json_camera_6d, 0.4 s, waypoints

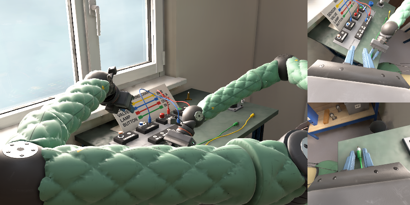R 51 224 1237, -50 81 -30, -74 -22 63, 24. L -92 22 1166, 35 35 87, 90 14 -41, 24. Camera 666, -2 -93 -35
{"right": {"position": [0.051, 0.224, 1.237], "rotation": [-0.447, -0.540, -0.713, -0.742, -0.222, 0.633], "gripper": 0.024}, "left": {"position": [-0.092, 0.022, 1.166], "rotation": [0.265, -0.927, 0.265, 0.900, 0.139, -0.414], "gripper": 0.024}}

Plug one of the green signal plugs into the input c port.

{"right": {"position": [0.051, 0.225, 1.238], "rotation": [-0.447, -0.539, -0.714, -0.742, -0.223, 0.633], "gripper": 0.000}, "left": {"position": [-0.092, 0.022, 1.166], "rotation": [0.265, -0.927, 0.265, 0.900, 0.138, -0.414], "gripper": 0.024}}
